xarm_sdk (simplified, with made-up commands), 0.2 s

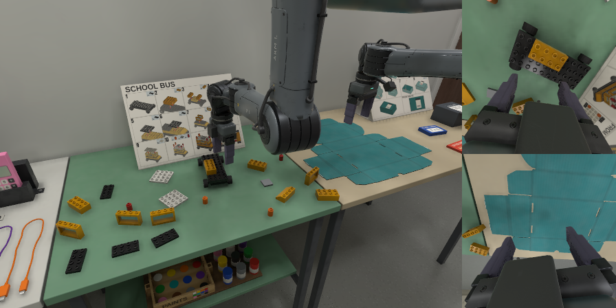R 170 -290 949, 0 0 -100, 0 -100 0, 94. L 360 156 862, 0 0 -100, 99 -13 0, 74. Base. Camera -282 600 1332, 69 -51 -51, -60 -80 0
right.set_servo_cartesian([170.2, -289.6, 948.9, -179.9, 0.0, 0.0])
right.set_gripper_position(850)
left.set_servo_cartesian([360.5, 156.3, 862.2, -179.9, 0.1, 82.7])
left.set_gripper_position(673)
base.move(0.0, 0.0, 0.0)

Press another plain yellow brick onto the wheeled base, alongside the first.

right.set_servo_cartesian([169.9, -290.7, 949.1, -180.0, 0.0, 0.0])
left.set_servo_cartesian([343.6, 103.1, 852.7, -179.9, 0.1, 99.0])
left.set_gripper_position(682)
base.move(0.0, -0.1, 0.0)
